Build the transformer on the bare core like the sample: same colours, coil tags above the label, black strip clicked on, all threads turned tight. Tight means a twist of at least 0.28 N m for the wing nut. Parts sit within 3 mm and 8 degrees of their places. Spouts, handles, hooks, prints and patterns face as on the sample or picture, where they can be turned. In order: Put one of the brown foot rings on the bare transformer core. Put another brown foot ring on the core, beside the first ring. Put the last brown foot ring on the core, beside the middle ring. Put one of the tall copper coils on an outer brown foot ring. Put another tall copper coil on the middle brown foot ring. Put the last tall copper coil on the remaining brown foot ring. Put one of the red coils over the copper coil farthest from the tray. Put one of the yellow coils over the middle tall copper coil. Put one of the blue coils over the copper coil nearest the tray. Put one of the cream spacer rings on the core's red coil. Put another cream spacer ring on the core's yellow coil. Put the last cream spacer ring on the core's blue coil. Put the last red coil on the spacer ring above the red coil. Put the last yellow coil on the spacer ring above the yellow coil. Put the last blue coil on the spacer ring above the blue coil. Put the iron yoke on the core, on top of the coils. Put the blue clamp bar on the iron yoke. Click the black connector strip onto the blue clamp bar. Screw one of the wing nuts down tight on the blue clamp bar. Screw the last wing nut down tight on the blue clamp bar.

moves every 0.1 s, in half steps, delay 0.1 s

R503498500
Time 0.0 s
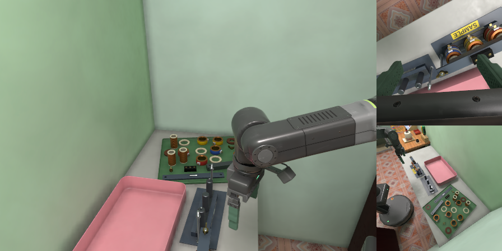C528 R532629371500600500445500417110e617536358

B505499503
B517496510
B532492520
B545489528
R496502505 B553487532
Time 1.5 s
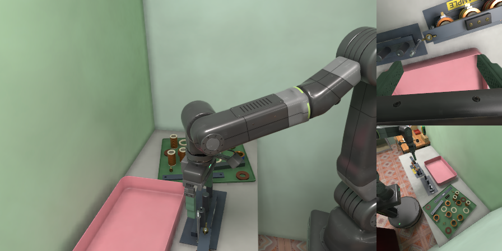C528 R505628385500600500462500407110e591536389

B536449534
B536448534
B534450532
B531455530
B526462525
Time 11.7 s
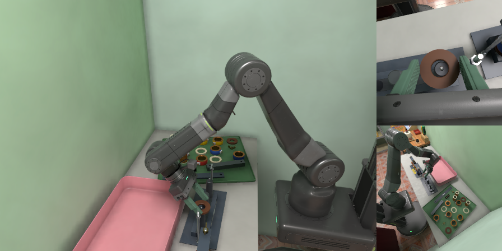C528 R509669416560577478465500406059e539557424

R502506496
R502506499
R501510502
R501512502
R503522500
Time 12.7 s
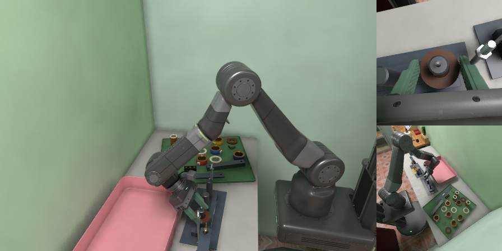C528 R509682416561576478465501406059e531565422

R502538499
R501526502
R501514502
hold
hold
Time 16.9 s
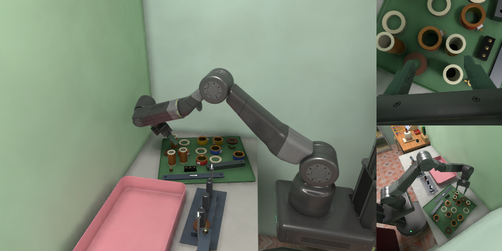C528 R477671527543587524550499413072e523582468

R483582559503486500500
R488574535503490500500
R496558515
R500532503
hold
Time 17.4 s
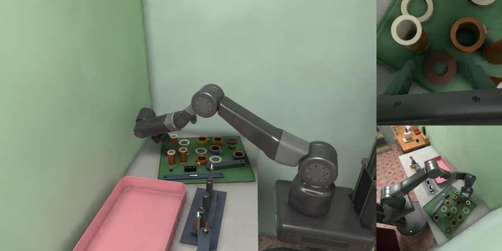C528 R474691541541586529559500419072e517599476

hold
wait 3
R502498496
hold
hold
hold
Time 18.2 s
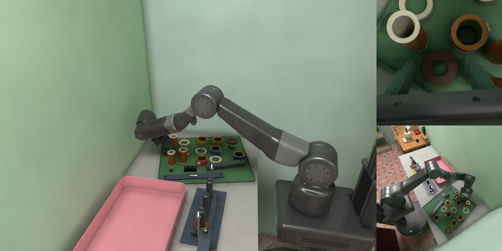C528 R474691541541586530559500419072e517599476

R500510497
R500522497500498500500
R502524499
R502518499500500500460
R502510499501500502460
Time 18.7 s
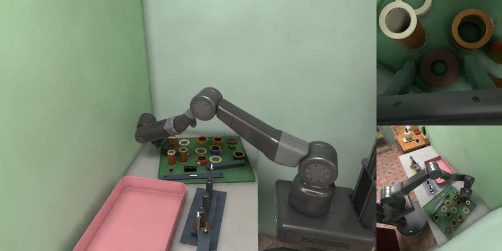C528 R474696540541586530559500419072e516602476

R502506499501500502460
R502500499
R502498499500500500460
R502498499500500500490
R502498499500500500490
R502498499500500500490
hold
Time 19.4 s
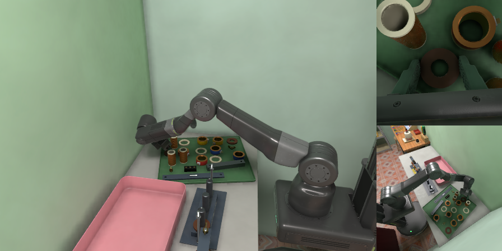C528 R473697541540587530559500420057e516602476

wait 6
R500472497
R503442493
R509416479498502501500
R517410461500506500500
R524414441500510500500
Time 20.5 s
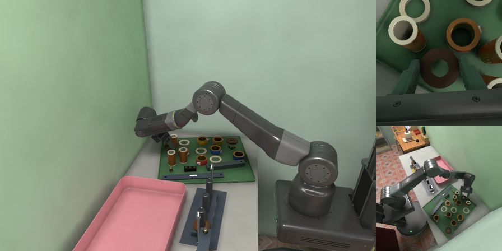C528 R475684538540587529559500419057e518595475

R530426425500510500500
R535438414499512498500
R537446407499514498500
R538454404500514500500
R538460402500514500500
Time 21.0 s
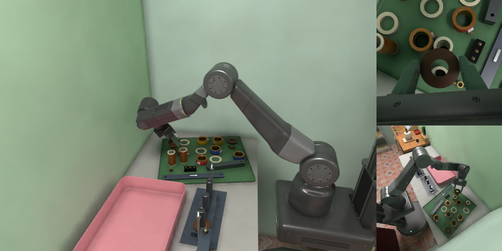C528 R484666514543587525549501413057e529571460

R540464401499514498500
R541468399499514498500
R540474398500516500500
R540478398500516500500
R542480397497514500500
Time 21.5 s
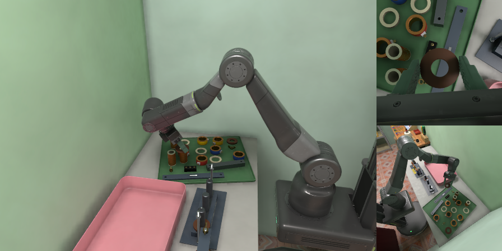C528 R493659490546587520538501407057e537560449

R542482397497514500500
R542486397500516500500
R541490395500516500500
R541494395499514498500
R539498396497514500500
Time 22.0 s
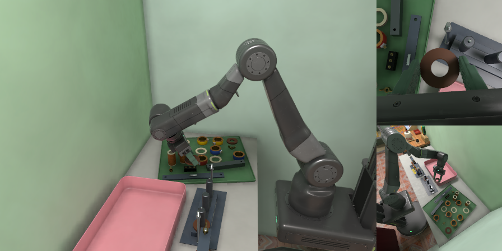C528 R505655460548587513524501403057e549550435

R539506396498516501500
R540516401500516500500
R535536414499512498500
R524556434497510500500
R513560464
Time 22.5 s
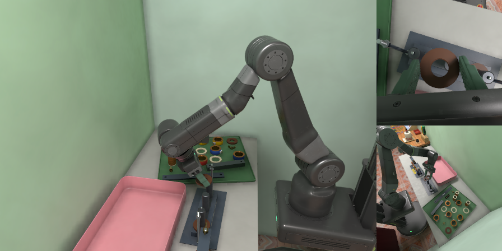C528 R514663436550586507513500401057e551548426

R506550488
R503530500
R501510502501500502500
hold
hold
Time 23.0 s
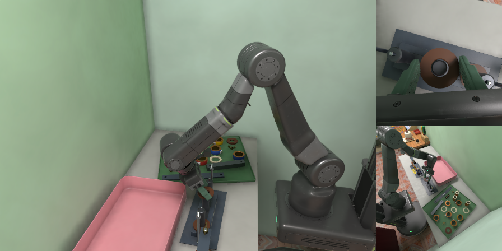C528 R514670435550587506512500401057e548551424

hold
hold
hold
R502500503
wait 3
R503502500
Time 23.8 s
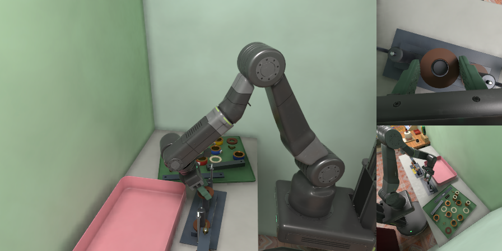C528 R514670435550587506512500401057e548551425

R503506500
R503508500
R503510500
R503518500
R502528499
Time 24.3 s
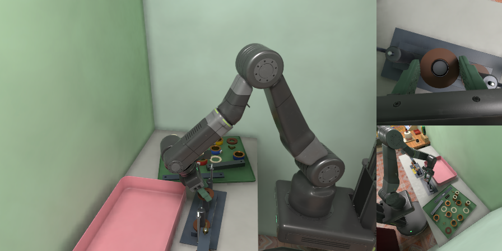C528 R514673435550587506512500401057e546552424

R500542500
R501552502
R503556500
R503554500
R503544500
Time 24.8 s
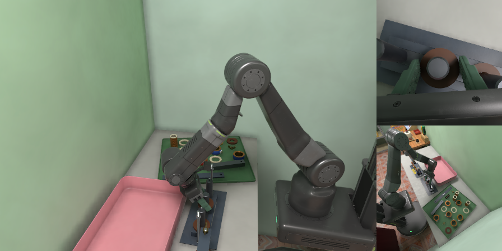C528 R514686435550587506512500401057e537559423

R503530500
R503514500
hold
hold
R501500502500500500510
R501500502500500500507
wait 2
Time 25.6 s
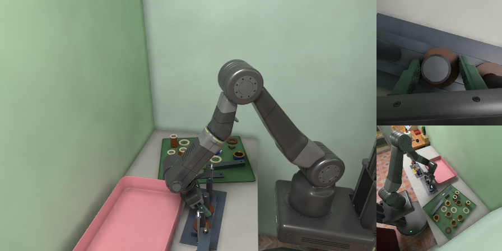C528 R514691435550587506512500401057e534562423

hold
hold
hold
hold
R503472500
R503442500
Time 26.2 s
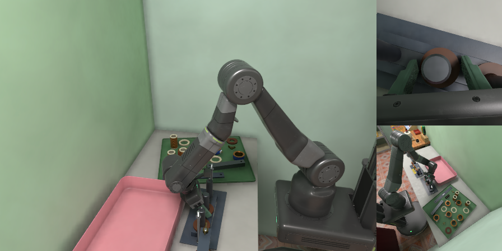C528 R514691435550587506512500401064e534562423

R503414500
R502402503
R506398515500498500500
R512404533500494500500
R521422561502488499500
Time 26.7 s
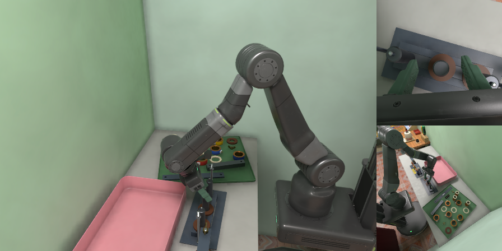C528 R514669436549587507512500401064e548550425

R530444584502484499504
R535464598502482499500
R534478603503480500500
R535490605503480500500
R537498607502480499500
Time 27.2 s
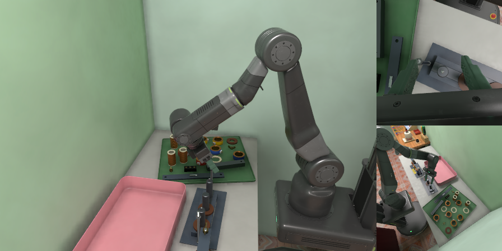C528 R522655460547587515528502404068e562542436

R537502607503478498500
R537508607503478498500
R535512605504478499500
R534514606504480499500
R535518605503480498500
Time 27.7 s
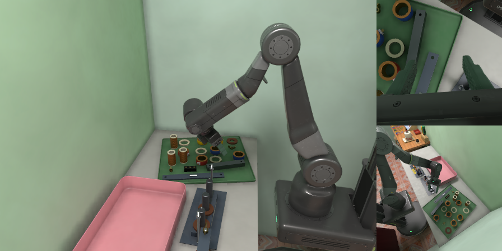C528 R532657488545586525546503411068e564542445

R535520605505480497500
R534524603505478497500
R533524602505478497500
R533528602504480495500
R535530600504480495500
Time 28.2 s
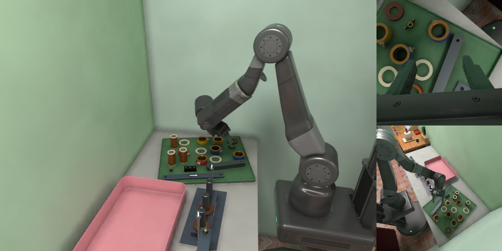C528 R541662516542584536561503421068e562545458

R535534600505480497500
R534534599505482497500
R531538598504482495500
R531542598504480495500
R531546596505482494500
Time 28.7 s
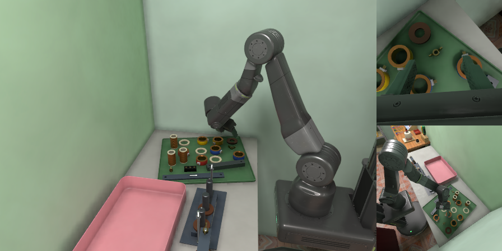C528 R550671543539581544573502432068e561552476

R531550591505482494500
R528558584504484495500
R525562573505486497500
R515560548503490498500
R508550521
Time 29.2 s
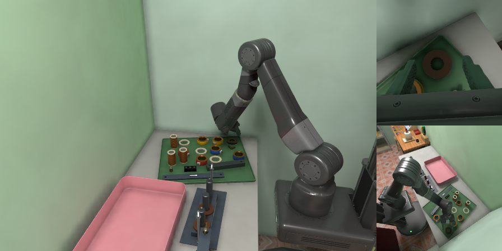C528 R557686565537577552582500443068e560564495

R502530506
hold
hold
hold
hold
hold
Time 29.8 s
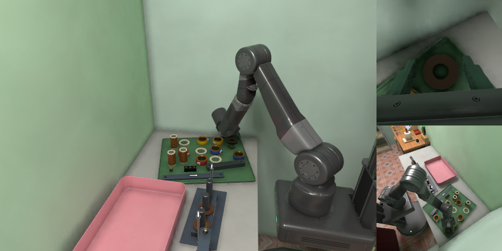C528 R557691567536577553583500444068e560567498

R502498496
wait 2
R500498497
hold
R500500497
R500510497
R502522499502498499500
R502524499
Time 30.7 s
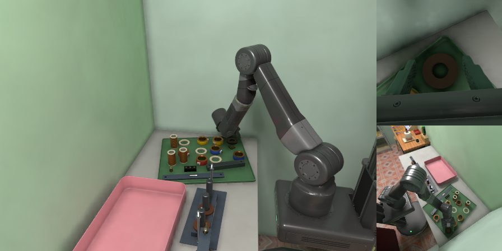C528 R557693567536577553583500444068e559569499

R500518497500500500460
R500510497501500502460
R502506499500500500460
hold
R502500499500500500460
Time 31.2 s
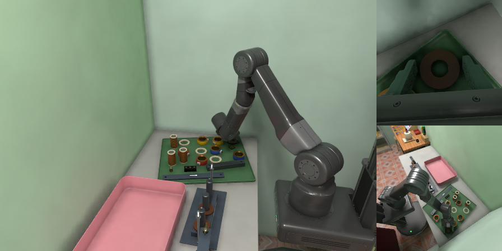C528 R558697567536576554583500444059e558571501

R500500497500500500490
R500500497500500500490
R500500497500500500490
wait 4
R501472494
R498444487498504501500
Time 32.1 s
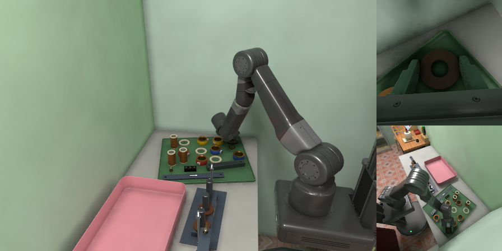C528 R557696566536576554583500445058e558570500

R491424463500510500500
R481422440500518500500
R476428421500522500500
R473436411500526500500
R470444403500528500500
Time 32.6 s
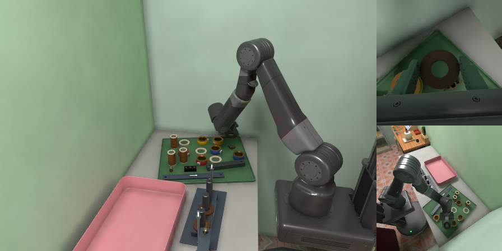C528 R553678553542577548575500434058e558557481

R471450400500528500500
R470456399499528498500
R469460397499530498500
R467464396500530500500
R466466394500530500500
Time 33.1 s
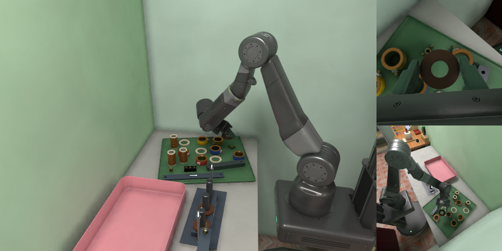C528 R545667529552577537558500419058e556551467

R466468394500532500500
R466470394500532500500
R466474394499532498500
R465476392499532498500
R464480391500532500500
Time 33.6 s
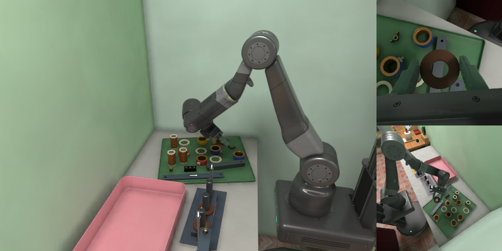C528 R535658499561576520531500405058e554548451

R464482391500532500500
R464486391498532501500
R464492391498532501500
R464500391500532500500
R463512393500530500500
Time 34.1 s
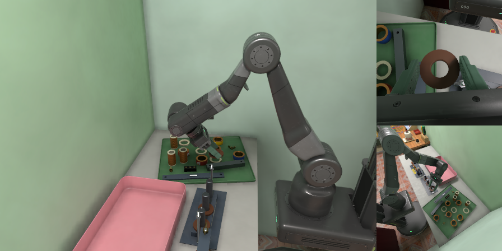C528 R525655470564577503504500400058e551548441

R468536410500526500500
R477558433500522500500
R489564464
R498554487
R502530499
